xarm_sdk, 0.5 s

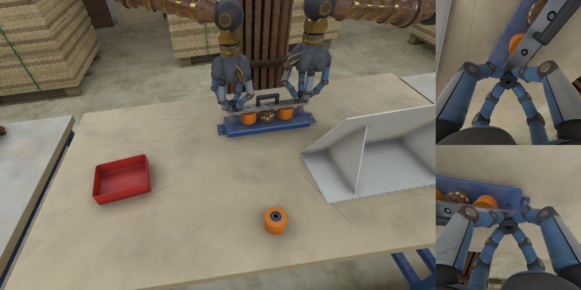R 566 -145 116, 0 0 -100, -48 -88 0, 28, tips 0 -24 176, 24 0 176, 0 23 176, -23 0 176. L 533 103 116, 0 0 -100, -8 -100 0, 28, tips 0 24 177, 24 -1 177, -1 -23 177, -23 0 177. Base. Camera 1288 -147 612, -72 -6 -69, -1 100 -8
right.set_servo_cartesian([566.1, -144.6, 116.0, -180.0, 0.1, -28.5])
right.set_gripper_position(121)
right.move_thumb(0.0, -24.0, 176.2)
right.move_index(24.2, 0.2, 176.2)
right.move_middle(-0.3, 23.3, 176.2)
right.move_ring(-23.2, -0.5, 176.3)
left.set_servo_cartesian([532.6, 102.9, 116.3, -180.0, 0.1, -4.8])
left.set_gripper_position(121)
left.move_thumb(0.0, 24.2, 177.1)
left.move_index(24.1, -0.8, 176.8)
left.move_middle(-0.6, -23.2, 176.5)
left.move_ring(-23.2, 0.0, 176.8)
base.move(0.0, 0.0, 0.0)

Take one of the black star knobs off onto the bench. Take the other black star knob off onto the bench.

right.set_servo_cartesian([544.4, -147.9, 142.2, -180.0, 0.0, -28.6])
right.set_gripper_position(58)
right.move_thumb(0.0, -5.9, 165.7)
right.move_index(-4.8, -2.0, 158.2)
right.move_middle(1.5, -6.5, 157.4)
right.move_ring(5.8, 2.7, 157.4)
left.set_servo_cartesian([510.6, 100.0, 141.9, -180.0, 0.2, -7.2])
left.set_gripper_position(56)
left.move_thumb(0.0, 11.1, 170.0)
left.move_index(4.0, -0.6, 165.7)
left.move_middle(0.4, -3.8, 166.2)
left.move_ring(-4.0, -1.6, 165.7)
